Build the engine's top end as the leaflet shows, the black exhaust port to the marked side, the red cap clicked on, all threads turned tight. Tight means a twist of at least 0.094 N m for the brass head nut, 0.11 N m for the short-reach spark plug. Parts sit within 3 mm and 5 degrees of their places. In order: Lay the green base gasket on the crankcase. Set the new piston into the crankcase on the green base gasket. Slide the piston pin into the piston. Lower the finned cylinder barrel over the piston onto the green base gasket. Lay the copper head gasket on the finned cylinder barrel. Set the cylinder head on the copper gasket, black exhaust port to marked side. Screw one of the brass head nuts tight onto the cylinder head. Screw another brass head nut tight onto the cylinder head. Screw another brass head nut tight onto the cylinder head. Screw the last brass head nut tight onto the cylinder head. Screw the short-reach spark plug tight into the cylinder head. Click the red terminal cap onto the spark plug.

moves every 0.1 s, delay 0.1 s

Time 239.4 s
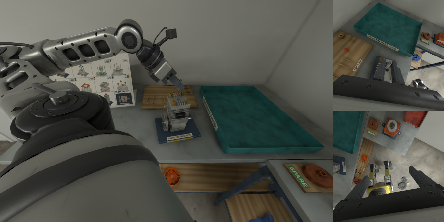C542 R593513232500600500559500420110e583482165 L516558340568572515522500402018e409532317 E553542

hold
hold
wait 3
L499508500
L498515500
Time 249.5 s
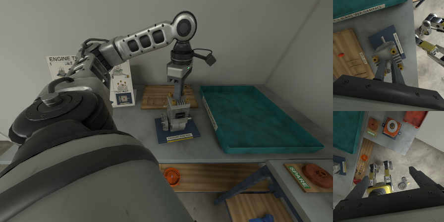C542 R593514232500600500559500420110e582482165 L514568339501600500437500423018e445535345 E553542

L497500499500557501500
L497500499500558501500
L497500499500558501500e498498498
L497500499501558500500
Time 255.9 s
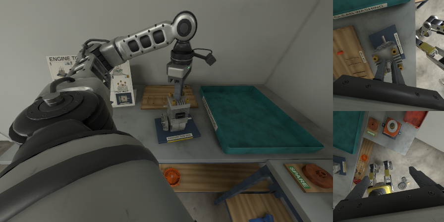C542 R593514232500600500559500420110e583482165 L514568339500600500449500414018e445535345 E553542

L498500499500559500500
L498500499500559500500
L498500499501559500500
L498500499500558500500
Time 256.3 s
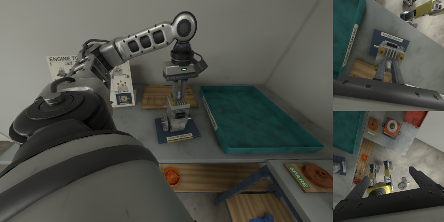C542 R593514232500600500559500420110e583482165 L514568339500600500401500484018e445536345 E553542

L498500499500558501500
Re500500501 L498500499500559501500e499498500
L498500499500559501500
L497500499500559500500
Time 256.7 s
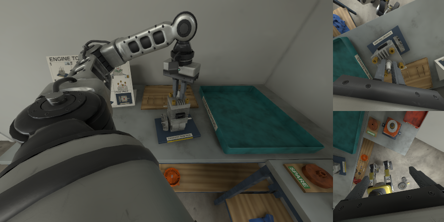C542 R593514232500600500559500420110e583482165 L514568339500600500424500565018e446536345 E553542

L497500499500555500500
L497500499500535501500
hold
L498500499500503501500
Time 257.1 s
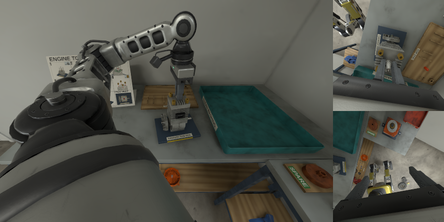C542 R593514232500600500559500420110e583482165 L514568339501600500486500599018e445536345 E553542

hold
L497500499500501501510
hold
hold
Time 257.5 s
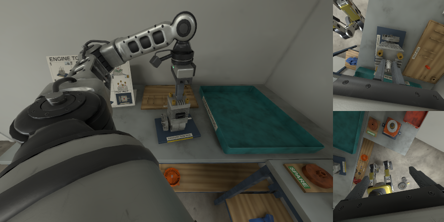C542 R593514232500600500559500420110e583482165 L514568339501600500488500599028e445536345 E553542

hold
L501500500500497500500
L501500500500477500500
L500499500500457500500
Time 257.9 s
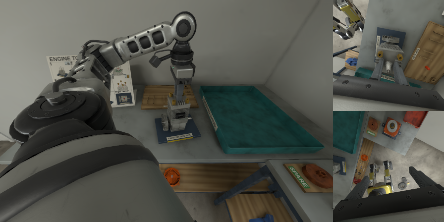C542 R593514232500600500559500420110e583482165 L514568339500600500481500598028e446536345 E553542

L500499500500448500500
L500500500500446500500
L500500500500446500500e500497499
L500500500500446500500
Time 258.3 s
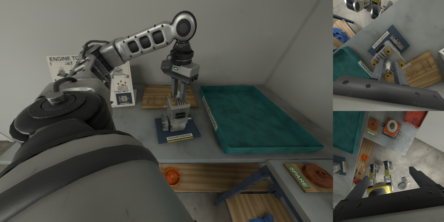C542 R593514232500600500559500420110e583482165 L514568339500600500424500565028e446536345 E553542

L500500500500446500500
L500500500500446500500
L500500500500446500500
L500500500500446500500
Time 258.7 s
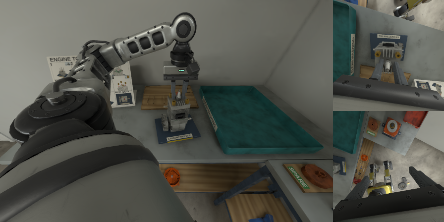C542 R593514232500600500559500420110e583483165 L514568339500600500401500488028e445536345 E553542

Re500501500 L500500500500446500500e500497500
L500500500499446500500
L500500500499446500500
L500500500500446501500
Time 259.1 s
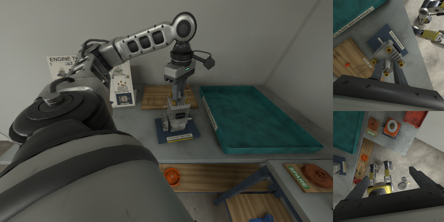C542 R593514232500600500559500420110e583483165 L514568339501600500450500413028e445536345 E553542

L500500500500446501500
L500500500500446500500
L500500500500446500500
Re500501500 L500500500500446500500e498496499
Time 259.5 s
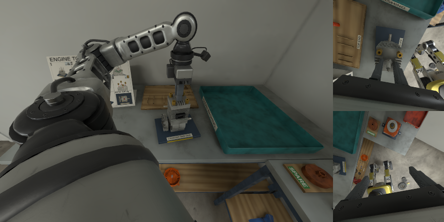C542 R593514232500600500559500420110e583483165 L514568339500600500519500402028e446536345 E553542

L500500500500446500500
L500500500500446500500
L500500500500446500500
L500500500500446500500
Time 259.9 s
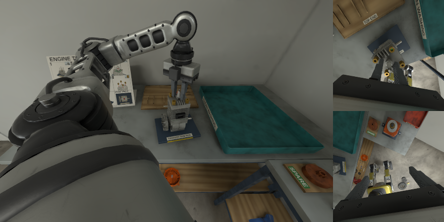C542 R593514232500600500559500420110e583483165 L514568339500600500585500448028e445535345 E553542

L500500500500447500500
L500500500500448500500
L500500500500452500500
L500500500500460500480
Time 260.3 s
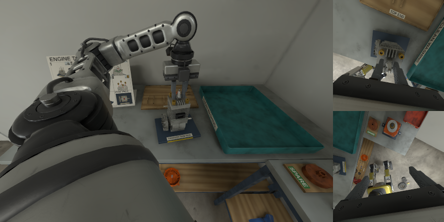C542 R593514232500600500559500420110e583483165 L514568339500600500597500525028e445535345 E553542

L500500500500477500500
L499500500500492500500
L498500499
L498500499500505501500
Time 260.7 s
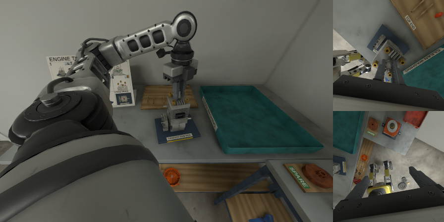C542 R593514232500600500559500420110e583483165 L514568339501600500580499560018e445535345 E553542

L498500499500525501500
L498500499500546501500e499498499
L498500499500556501500
L498500499500559501500
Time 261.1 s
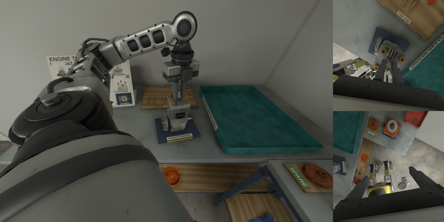C542 R593514232500600500559500420110e583483165 L514568339501600500596499529018e445534345 E553542

L498500499500559501500
L498500499500559501500
L498500499500559501500
L498500499500558501500
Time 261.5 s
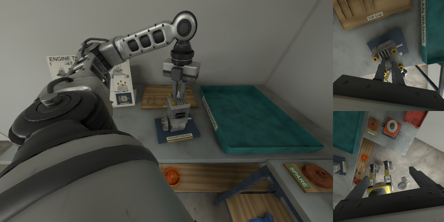C542 R593514232500600500559500420110e583483165 L514568339500600500577500436018e445535345 E553542

L498500499500558501500e498498499
L498500499500559500500
L498500499500559500500
L498500499500559501500
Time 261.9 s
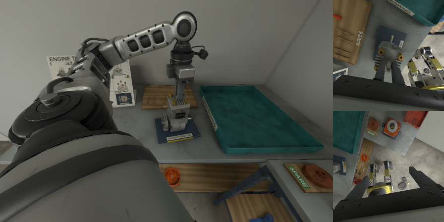C542 R593514232500600500559500420110e583483165 L514568339501600500512500401018e445535345 E553542

L498500499500559501500
L498500499500559501500
L498500499500559501500
L498500499500559500500
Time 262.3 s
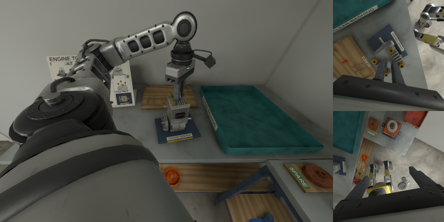C542 R593514232500600500559500420110e583483165 L514568339500600500432500427018e446536345 E553542

L498500499500558500500e498498499
L498500499500558500500
L498500499500559500500
L498500499500559500500
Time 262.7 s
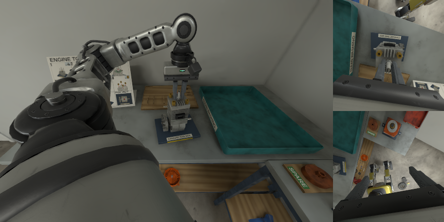C542 R593514232500600500559500420110e583483165 L514569339500600500400500505018e445536345 E553542

L498500499500559500500
L498500499500559500500
L498500499500559500500
Re500501500 L498500499500555501500e499498500
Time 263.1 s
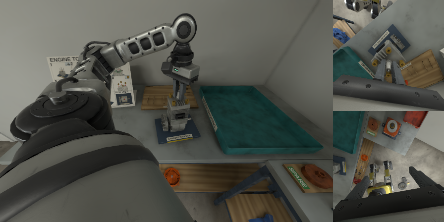C542 R593514232500600500559500420110e583483165 L514569339501600500440501580018e446537345 E553542

L498500499500534501500
L497500499500513500500
hold
hold
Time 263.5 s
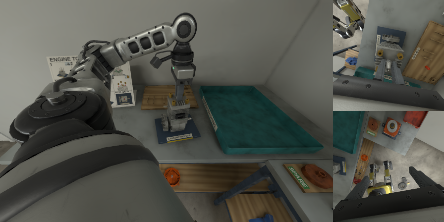C542 R593514232500600500559500420110e583483165 L514569339501600500487500599018e445536345 E553542

L498500499500501501510
hold
hold
hold
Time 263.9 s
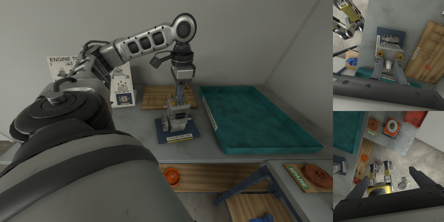C542 R593514232500600500559500420110e583483165 L514569339500600500488500599028e445536345 E553542

L500500500500496500500
L500499500500477500500
L500499500500457500500
L500500500500448500500
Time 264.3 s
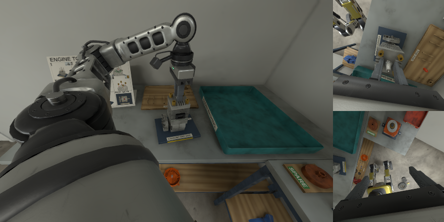C542 R593514232500600500559500420110e583483165 L514568339500600500465500594028e445536345 E553542

L500500500500446500500
L500500500500446500500
L500500500500446501500
L500500500500446501500
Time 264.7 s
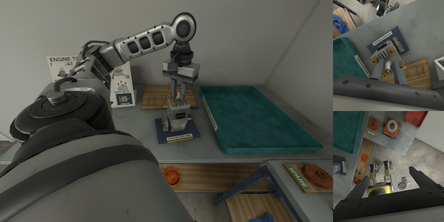C542 R593514232500600500559500420110e583483165 L514568339500600500408500538028e446537345 E553542

Re500501500 L500500500500446500500e499496499
L500500500500446500500
L500500500500446500500
L500500500500446500500
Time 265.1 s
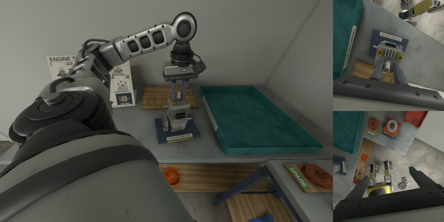C542 R593514232500600500559500420110e583483165 L514568339500600500409500458028e445535345 E553542

L500500500500446500500
L500500500500446500500
L500500500500446500500
L500500500500447500500
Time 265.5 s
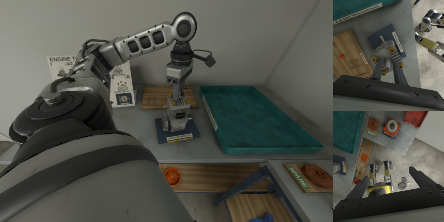C542 R593514232500600500559500420110e583483165 L514568339500600500459500409028e445536345 E553542

L500500500500447500500
Re500501500 L500500500500446500500e499496499
L500500500500446500500
L500499500500446500500
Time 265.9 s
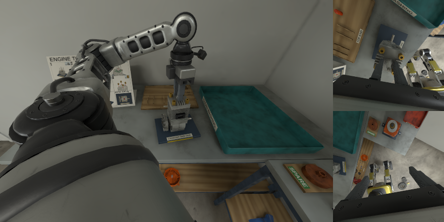C542 R593514232500600500559500420110e583483165 L514568339500600500539500408028e445535345 E553542

L500500500500446500500
L500500500500446500500
L500500500500446500500
L500500500500446500500
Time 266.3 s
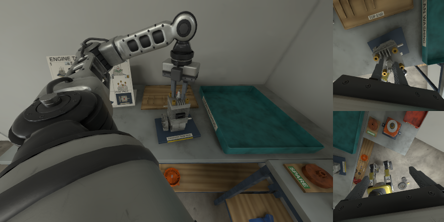C542 R593514232500600500559500420110e583483165 L514568339500600500594500466028e445535345 E553542

L500500500500447500500
L500500500500452500500
L500500500500460500480e499497499
L500500500500477500500
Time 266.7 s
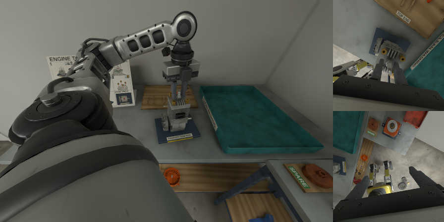C542 R593514232500600500559500420110e583483165 L514568339500600500587500549023e445534345 E553542

hold
L498500499500499500500
L498500499500504500500
L498500499499525500500
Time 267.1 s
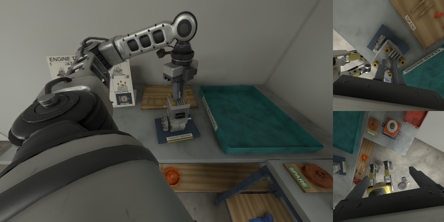C542 R593514232500600500559500420110e583483165 L514568339500600500580499560018e445534345 E553542

L497500499500547501500
L497500499500556501500
L498500499500558501500
L498500499500559501500
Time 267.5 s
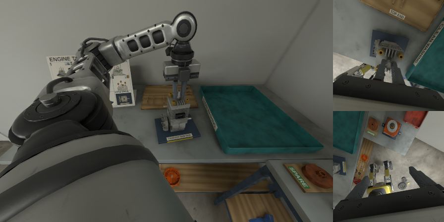C542 R593514232500600500559500420110e583483165 L514568339501600500600499508018e445535345 E553542

L498500499500559501500
L498500499500558501500e499499499
L498500499500559501500
L498500499500559501500
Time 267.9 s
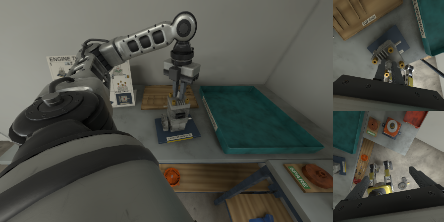C542 R593514232500600500559500420110e583483165 L514568339501600500562500422018e445535345 E553542

L498500499500559501500
L498500499500559501500
L498500499500559501500
L498500499500559500500e499498499
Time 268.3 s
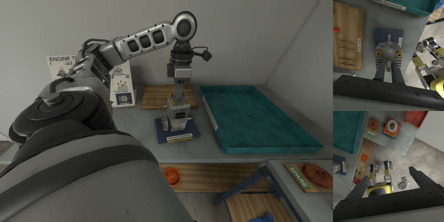C542 R593514232500600500559500420110e583483165 L514568339500600500490500400018e445535345 E553542

L498500499500558500500
L498500499500558500500
L498500498500559501500
L498500498500559500500
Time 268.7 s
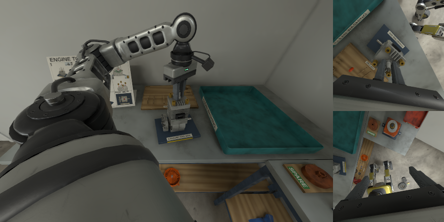C542 R593514232500600500559500420110e583483165 L514568339500600500412500452018e445536345 E553542

L498500498500559500500
L498500498500559501500
Re500501500 L498500498500559501500e499498500
L498500498500559500500
